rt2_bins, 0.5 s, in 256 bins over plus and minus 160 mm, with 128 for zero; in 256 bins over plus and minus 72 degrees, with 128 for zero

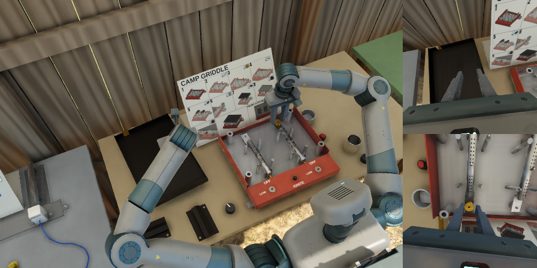R 568 -105 83, 0 0 -100, 7 100 0, 32. L 567 339 194, 58 0 -82, 0 -100 0, 41. Base. Camera -149 462 1239, 55 -18 -82, -37 -93 -5

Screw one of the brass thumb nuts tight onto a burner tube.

0 128 128 120 128 128 175 191 128 128 128 128 128 128 174 128 128 128
